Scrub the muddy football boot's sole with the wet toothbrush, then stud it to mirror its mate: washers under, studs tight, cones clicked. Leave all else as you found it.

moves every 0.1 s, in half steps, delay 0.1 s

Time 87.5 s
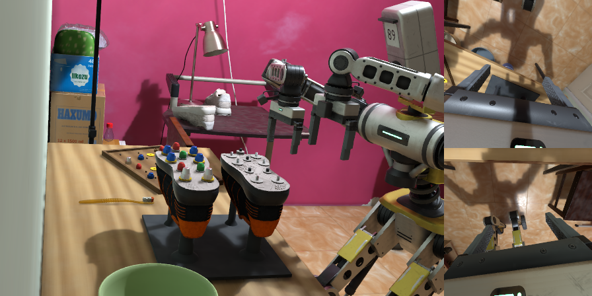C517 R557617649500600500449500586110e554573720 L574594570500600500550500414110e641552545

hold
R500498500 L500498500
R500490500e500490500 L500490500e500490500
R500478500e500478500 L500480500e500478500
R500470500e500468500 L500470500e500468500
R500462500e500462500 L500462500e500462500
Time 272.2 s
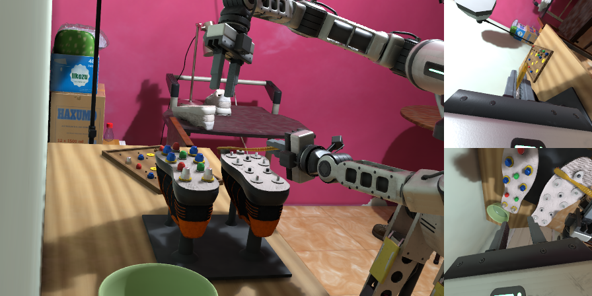C517 R505559536493588454565539565039e556520616 L540593567444509583520598503008e612576464

R500500500 L570500509501500498500e582574516
L515502500
L459504493
L432504490
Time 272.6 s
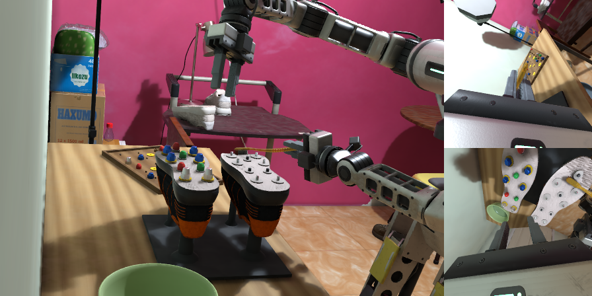C517 R506559536493588454565539565039e556520616 L547593568444509582520598503008e624589466

L437504490
L488502497
L545500506
L572502509
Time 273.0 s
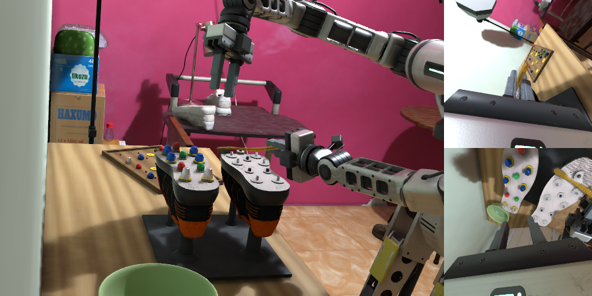C517 R505559536493588454565539565039e556520616 L540593567444509583520598503008e612576464

L569496506
L543476506
L521458507
L526464525500492500500
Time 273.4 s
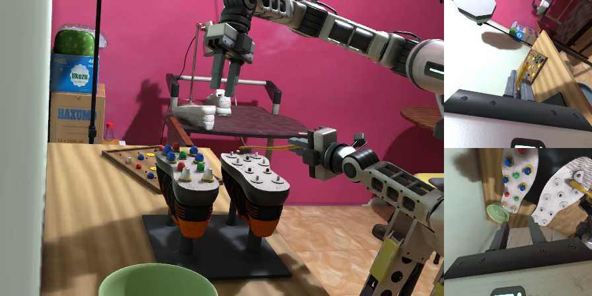C517 R505559536493588454565539565039e556520616 L551590568444509582521598503007e629593468

L543486541500480500500
L541502537502476501500
L521520518e564538565
L503534503500496500500e532512521
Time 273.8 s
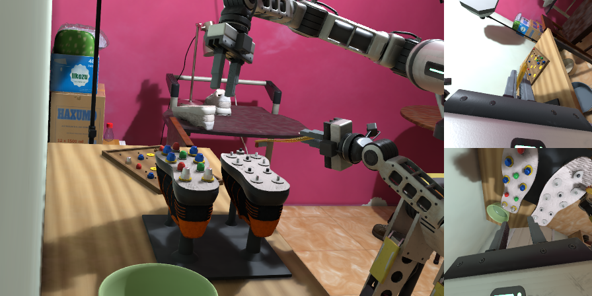C517 R506559536493588454565539565039e556520616 L559587576435509575521598506007e642606486

L498532499e513502501
L492520499
L467512490
L464506489
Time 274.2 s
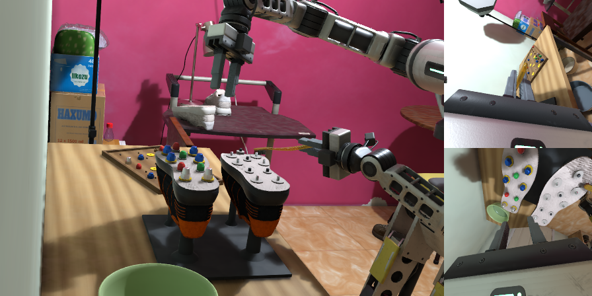C517 R506559536493588454565539565039e556520616 L557593575434508575519598506008e646608488

L506504501
L541504511
L533502510
L512502503
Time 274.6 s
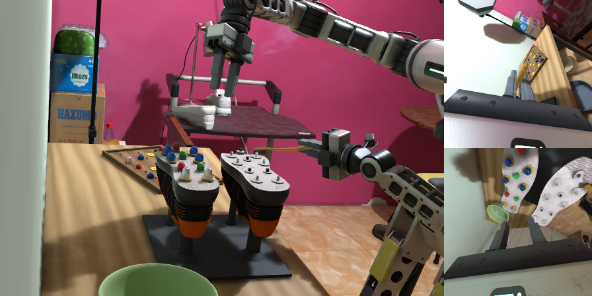C517 R506559536493588454565539565039e556520616 L559593575434509575519598506008e646608487

hold
hold
hold
L469502491
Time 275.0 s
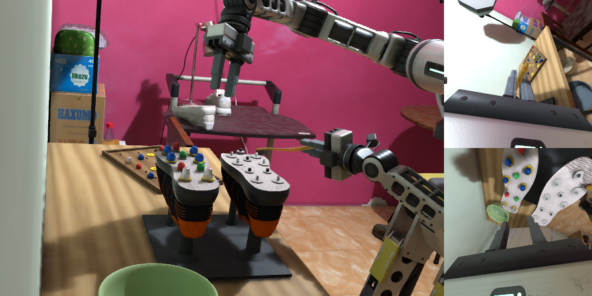C517 R505559536493588454565539565039e556520616 L560593575434508575519598506008e647608488

L449502487
L489504495499498497500
L535504509
L510502502
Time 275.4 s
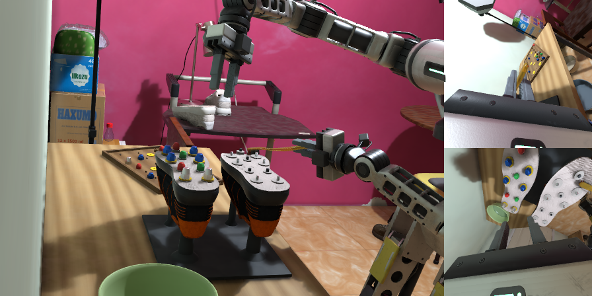C517 R505559536493589454565539565039e556520616 L556593574434509574519598505008e643607486

L466502492502500496500
L491502496
L535504509
L512502503
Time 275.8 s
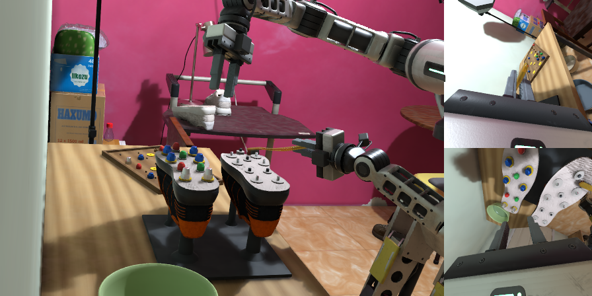C517 R505559536493589454565539565039e556520616 L556593574434509574519598505008e643607487

L466502492
L490502498
L535502509
L513502501
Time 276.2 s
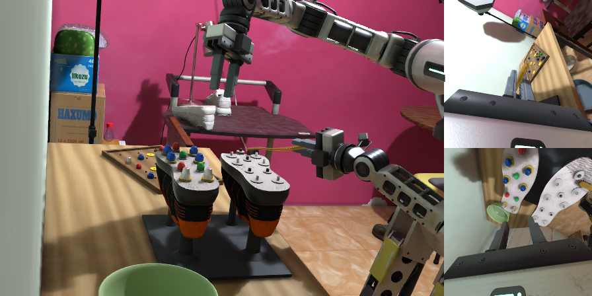C517 R505560536493589454565539565039e556520616 L556593574434509574519598505008e643607487

L467502490
L490504498
L535504509
L514502504
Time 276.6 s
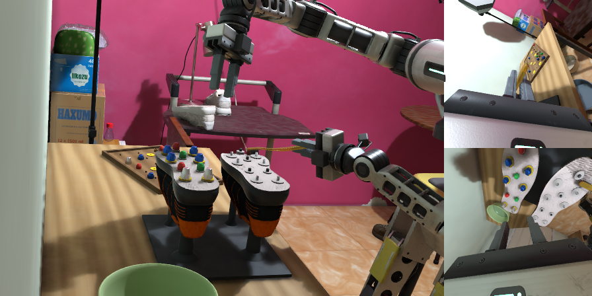C517 R505560536493589454565539565039e556520616 L556593574434509574519598505008e643607487

L468500493
L490502498
L535504509
L514502504
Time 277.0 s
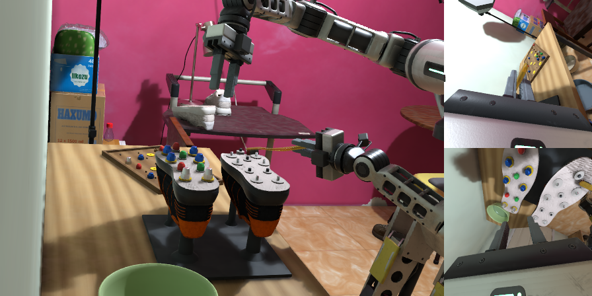C517 R505560536493589454565539565039e556520616 L556593574434509574519598505008e643607487

L469502491
L491504496
L535504509e541512520
L514502504e523510523
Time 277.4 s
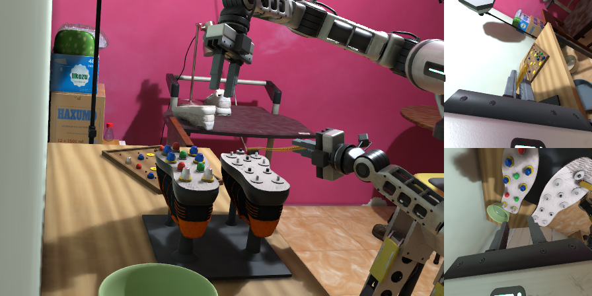C517 R505560536493589454565539565039e556520616 L556593574434509574519598505008e643607486

L468500493
L488502497
L535502509
L514502502
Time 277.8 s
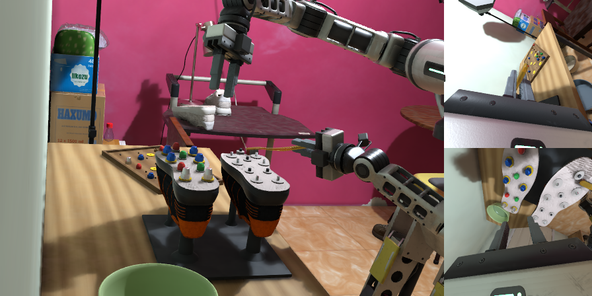C517 R505560536493589454565539565039e556520616 L555593574434509574519598505008e644608489

L467500490
L490504498
L535504509
L514502504
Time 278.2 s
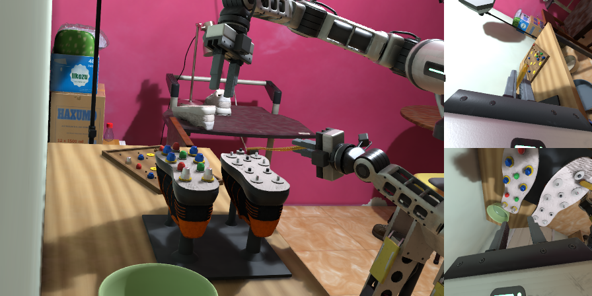C517 R505560536493589454565539565039e556520616 L556593574434509574519598505008e644608488

L467500490
L490502498
L535504509
L514502504
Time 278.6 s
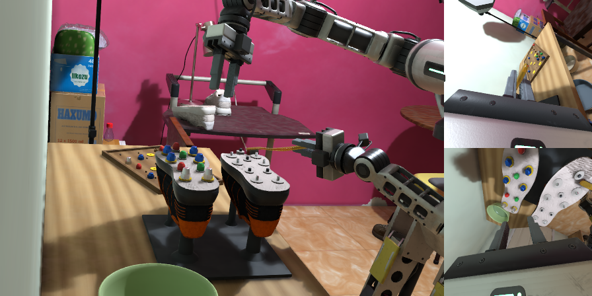C517 R505559536493589454565539565039e556520616 L554593574434509574519598505008e644608488

L468500493
L490502498
L535504509
L514502504
